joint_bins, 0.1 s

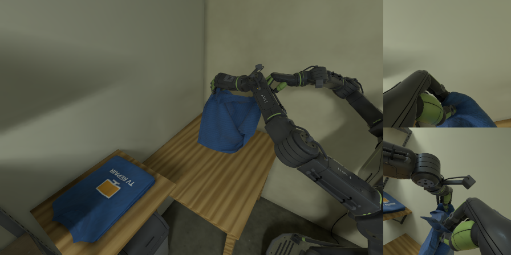R joints 111 36 -76 101 62 -50 57, 553 -4 1360, 47 45 -76, 70 33 64, 1, tips 14 37 125, 21 52 126, 4 54 126, -12 47 122, -28 49 109. L joints 117 14 -97 54 60 -52 76, 746 78 1357, 58 -24 -78, -81 -31 -51, 2, tips 16 -36 125, 22 -52 126, 4 -52 126, -13 -47 122, -28 -49 110. Torso joints 470. Base. Camera 276 760 1745, 55 -58 -60, -74 -68 -2

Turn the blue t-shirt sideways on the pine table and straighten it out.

129 124 129 125 123 126 133 0 128 128 128 128 128 128 128 128 128 128 128 128 128 128 128 127 127 131 122 130 134 121 0 128 128 128 128 128 128 128 128 128 128 128 128 128 128 128 128 128 128 128
